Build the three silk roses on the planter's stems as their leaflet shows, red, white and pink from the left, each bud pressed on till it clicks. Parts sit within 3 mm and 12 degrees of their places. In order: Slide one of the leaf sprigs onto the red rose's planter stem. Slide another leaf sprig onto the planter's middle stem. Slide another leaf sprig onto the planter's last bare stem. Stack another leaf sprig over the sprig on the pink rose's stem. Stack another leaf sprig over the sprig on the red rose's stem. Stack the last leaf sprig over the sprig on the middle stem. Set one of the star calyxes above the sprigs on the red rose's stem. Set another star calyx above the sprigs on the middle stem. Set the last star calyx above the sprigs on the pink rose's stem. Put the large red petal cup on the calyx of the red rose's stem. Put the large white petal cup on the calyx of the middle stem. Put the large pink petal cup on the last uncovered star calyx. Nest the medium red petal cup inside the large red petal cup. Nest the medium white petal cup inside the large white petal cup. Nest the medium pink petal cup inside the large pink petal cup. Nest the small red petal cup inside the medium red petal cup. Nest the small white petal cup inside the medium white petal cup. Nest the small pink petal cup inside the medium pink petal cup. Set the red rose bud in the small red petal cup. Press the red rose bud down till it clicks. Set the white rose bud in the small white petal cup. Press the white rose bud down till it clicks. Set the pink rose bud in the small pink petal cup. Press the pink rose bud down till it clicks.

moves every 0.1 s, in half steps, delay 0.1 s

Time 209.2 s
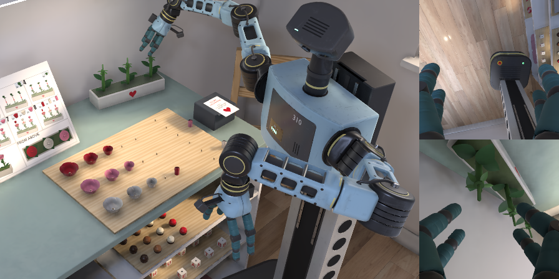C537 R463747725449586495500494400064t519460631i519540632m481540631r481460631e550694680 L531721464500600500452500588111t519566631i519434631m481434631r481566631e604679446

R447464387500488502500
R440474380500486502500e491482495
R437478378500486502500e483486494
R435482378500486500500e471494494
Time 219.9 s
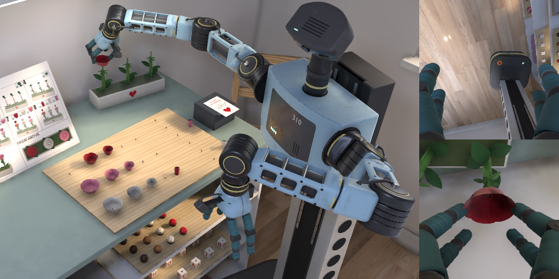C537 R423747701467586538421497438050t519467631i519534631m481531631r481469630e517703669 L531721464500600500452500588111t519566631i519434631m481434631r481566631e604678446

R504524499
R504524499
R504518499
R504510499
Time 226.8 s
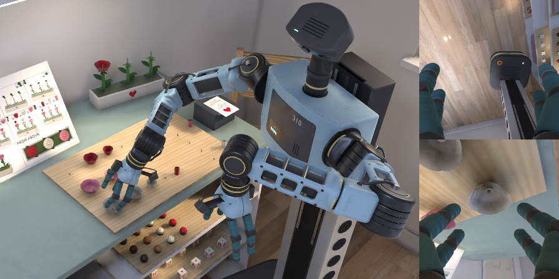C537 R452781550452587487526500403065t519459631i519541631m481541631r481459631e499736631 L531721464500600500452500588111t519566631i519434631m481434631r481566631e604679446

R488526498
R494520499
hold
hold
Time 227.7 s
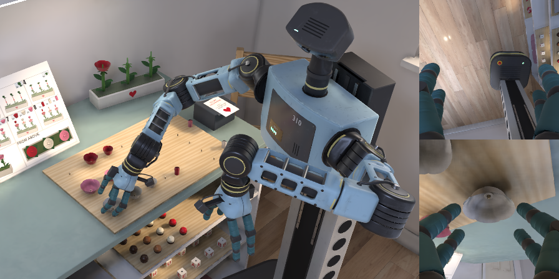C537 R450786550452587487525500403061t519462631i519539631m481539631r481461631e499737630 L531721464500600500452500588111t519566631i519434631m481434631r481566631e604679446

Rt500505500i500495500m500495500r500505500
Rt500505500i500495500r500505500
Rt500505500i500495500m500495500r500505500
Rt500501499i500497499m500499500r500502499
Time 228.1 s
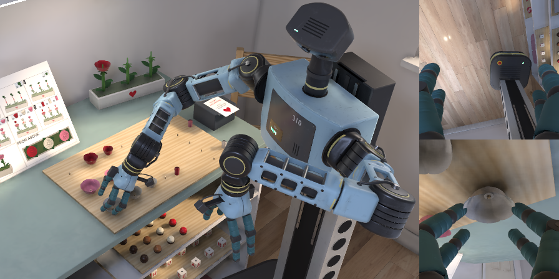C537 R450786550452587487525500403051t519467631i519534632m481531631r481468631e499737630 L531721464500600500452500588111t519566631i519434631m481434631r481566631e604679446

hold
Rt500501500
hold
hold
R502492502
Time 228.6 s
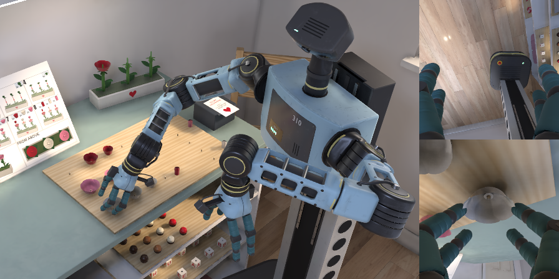C537 R450786550452587487525500403051t519466631i519534631m481531631r481470630e499737630 L531721464500600500452500588111t519566631i519434631m481434631r481566631e604679446

R502482502
R499464506500502500500
R492448515500506500500
R479436537500512500500
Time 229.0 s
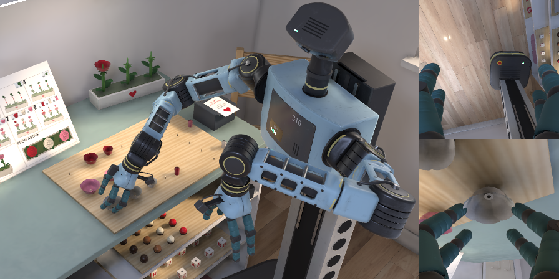C537 R450782550452587487525500403051t519466631i519534631m481531631r481470630e499736631 L531721464500600500452500588111t519566631i519434631m481434631r481566631e604679446

R466432560500518500500
R452434582500524500500
R440438598500528500500
R433444607500530500500e501458544
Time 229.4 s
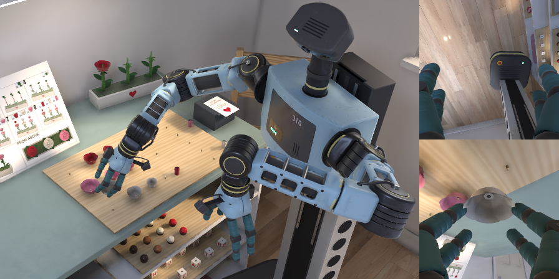C537 R444772560451587492515500401051t519466631i519534631m481531631r481470630e498731637 L531721464500600500452500588111t519566631i519434631m481434631r481566631e604679446

R434448613500532500500
R436448615500532500500
R441450618500532502500
R447450621500532502500
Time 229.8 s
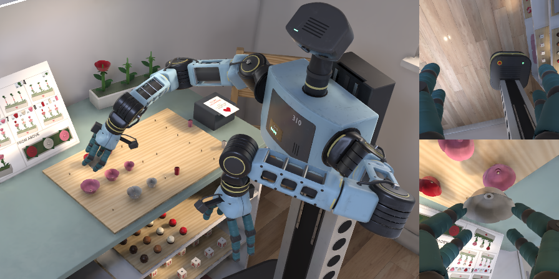C537 R433763579450587501497499400051t519466631i519534631m481531631r481470630e500724645 L531721464500600500452500588111t519566631i519434631m481434631r481566631e604679445

R454454624500532500500
R462454627500532500500
R469454630500532500500
R477456631500532502500
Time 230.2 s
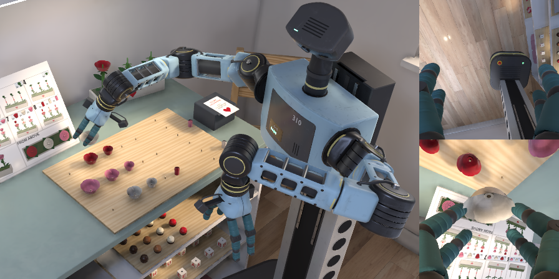C537 R426756597451587508481499402051t519466631i519534631m481531631r481470630e502720651 L531721464500600500452500588111t519566631i519434631m481434631r481566631e604679446

R486458634500532502500
R494458634500532500500
R502460635502532500500
R510462636502532500500
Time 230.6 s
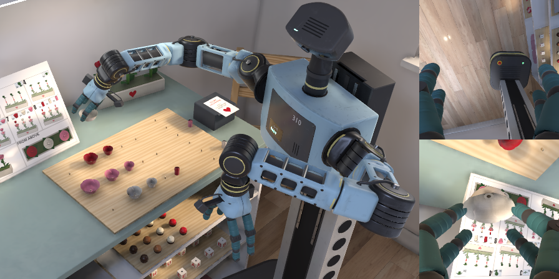C537 R423749620453587517463498407051t519466631i519534631m481531631r481470630e507714659 L531721464500600500452500588111t519566631i519434631m481434631r481566631e604679446

R518464635502532500500
R526466636500532500500
R532468635500532500500
R536470634500532500500
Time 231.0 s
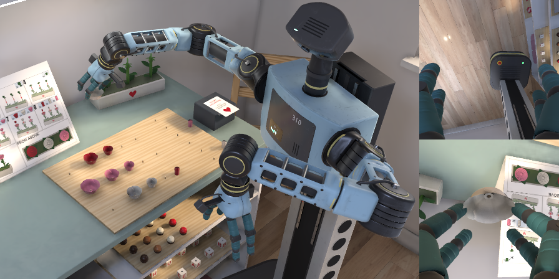C537 R425744643457587525447499415051t519466631i519534631m481531631r481470630e515705667 L531721464500600500452500588111t519566631i519434631m481434631r481566631e604679446

R540472632500532500500
R542474631500532500500e556450526
R544478633500532500500e552458521
R546482633500532500500e547466517
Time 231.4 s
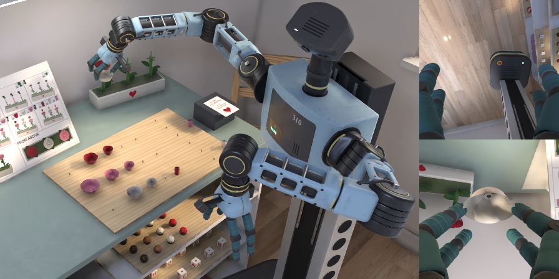C537 R431739665462587532433498426051t519466631i519534631m481531631r481470630e525695672 L531721464500600500452500588111t519566631i519434631m481434631r481566631e604679446

R546484635502532500500
R544488633502532500500
R540492634502532500500
R534498634500530500500
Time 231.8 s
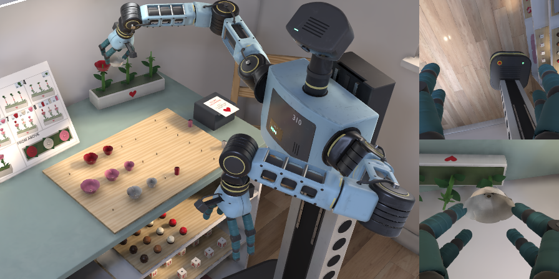C537 R439737687469587539420498440051t519466631i519534631m481531631r481470630e532689675 L531721464500600500452500588111t519566631i519434631m481434631r481566631e604678446

R530504631500530500500
R521514614502526500500
R516520591502522500500
R509522557502514500500
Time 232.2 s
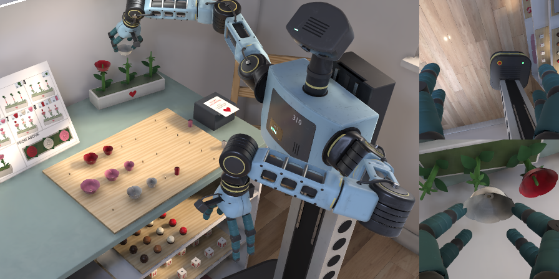C537 R444738709476587543411498454051t519466631i519534631m481531631r481470630e533689675 L531721464500600500452500588111t519566631i519434631m481434631r481566631e604678446

R506518529502508502500
R504510512
hold
hold
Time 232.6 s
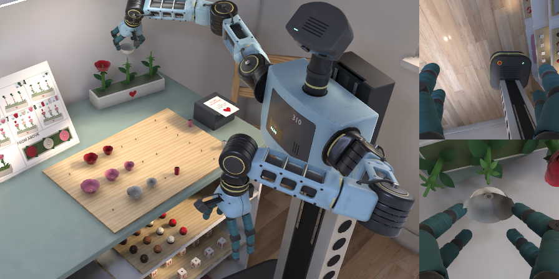C537 R445741717478587545408498460051t519466631i519534631m481531631r481470630e532690675 L531721464500600500452500588111t519566631i519434631m481434631r481566631e604679446

hold
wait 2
R503498495
hold
hold
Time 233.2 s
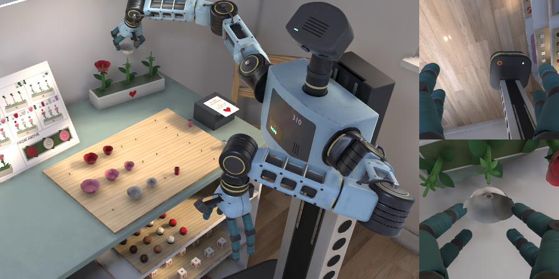C537 R445741717478586545408498460051t519466631i519534631m481531631r481470630e532690675 L531721464500600500452500588111t519566631i519434631m481434631r481566631e604678446

R504498497
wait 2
R504502499
R504506499
R502514498502500498500
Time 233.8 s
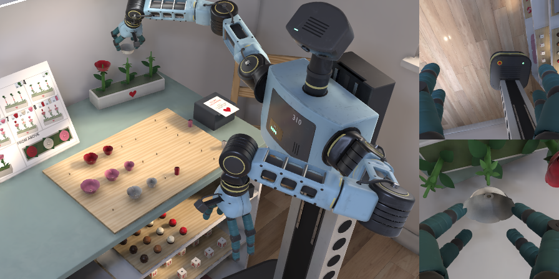C537 R445742717478586545408498460051t519466631i519534631m481531631r481470630e532690675 L531721464500600500452500588111t519566631i519434631m481434631r481566631e604678446

R502518498502502498500
R502520498
R502518500
R504512499
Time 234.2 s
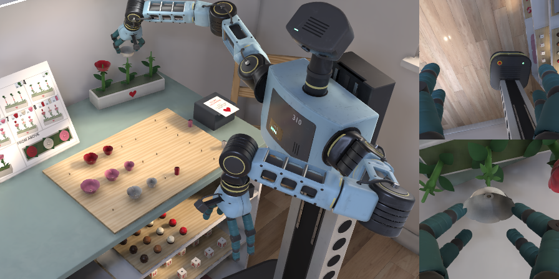C537 R445745717480586546408499461051t519466631i519534631m481531631r481470630e531691675 L531721464500600500452500588111t519566631i519434631m481434631r481566631e604678446

R504508499
hold
hold
hold
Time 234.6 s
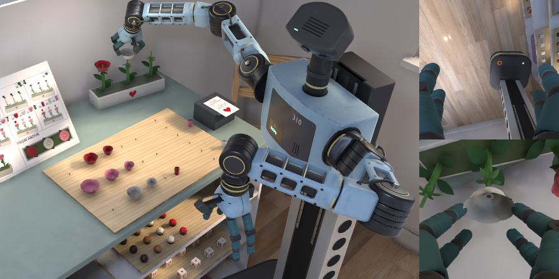C537 R445747717480586546408499461051t519466631i519534631m481531631r481470630e531691675 L531721464500600500452500588111t519566631i519434631m481434631r481566631e604678446

hold
R502502500
R504508499
R504518499
R504524499
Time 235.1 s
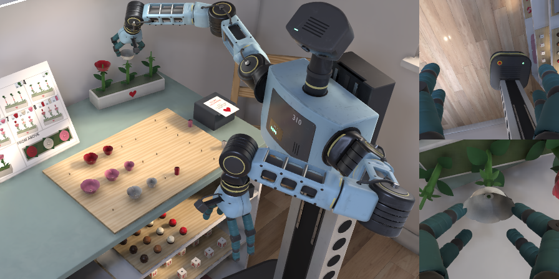C537 R445748717480586546408499461051t519466631i519534631m481531631r481470630e531691675 L531721464500600500452500588111t519566631i519434631m481434631r481566631e604678446

R502524500
R502520498
hold
hold
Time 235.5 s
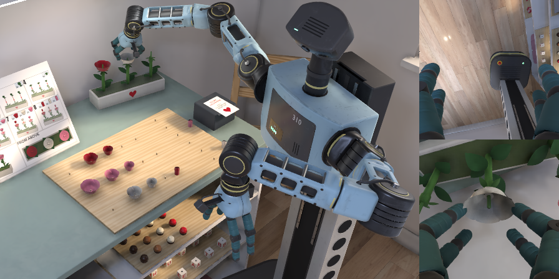C537 R445752717480586546408499461051t519466631i519534631m481531631r481470630e530692675 L531721464500600500452500588111t519566631i519434631m481434631r481566631e604678446

R504500499
hold
hold
hold
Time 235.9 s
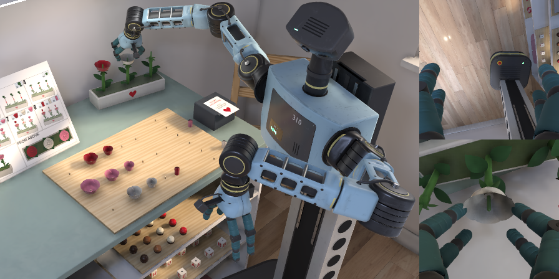C537 R445752716480586546408499461051t519466631i519534631m481531631r481470630e530692675 L531721464500600500452500588111t519566631i519434631m481434631r481566631e604678446

Rt500501500i500499500
Rt499500500i500501500
Rt500498500i500502500m500502500r500498500
Rt500495500i500504500m500505500r500495500
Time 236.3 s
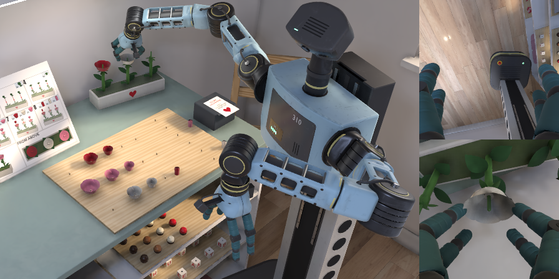C537 R445752717480586546408499461053t518466631i519535631m481531631r481470630e530692675 L531721464500600500452500588111t519566631i519434631m481434631r481566631e604678446

Rt500494500i500505500m500508500r500492500
Rt500497500i500503500
Rr500496501
Rr500498501
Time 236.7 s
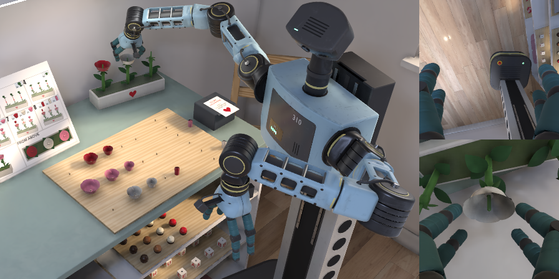C537 R445752717480586546408499461062t518461631i519539631m481538631r481461631e530692675 L531721464500600500452500588111t519566631i519434631m481434631r481566631e604678446

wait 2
R503486495500498500500t500498500i500502500m500503500r500498500
R502472488
R499458466500494500500m500502500r500498500
R495450440500488500500
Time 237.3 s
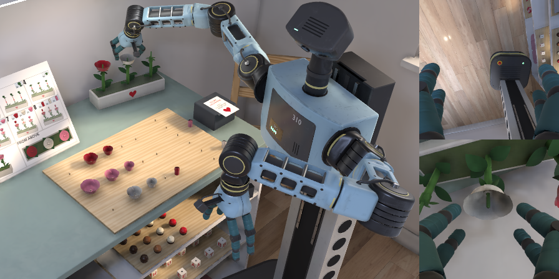C537 R445750715479586546408499460064t518459631i519540631m481541631r481460631e531691675 L531721464500600500452500588111t519566631i519434631m481434631r481566631e604678446

R488454409500482500500e510492502
R483462385500476500500e504498501
R477470372500474500500
R474476368500472500500
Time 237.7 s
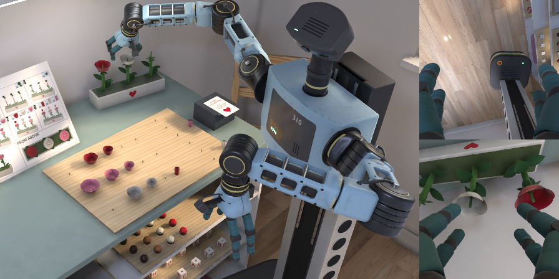C537 R442742698474586543414500449065t518459631i519540631m481541631r481459631e533689675 L531721464500600500452500588111t519566631i519434631m481434631r481566631e604679446

R470480367500472500500
R470484365498472500500
R470486365498472500500
R469488363498472500500
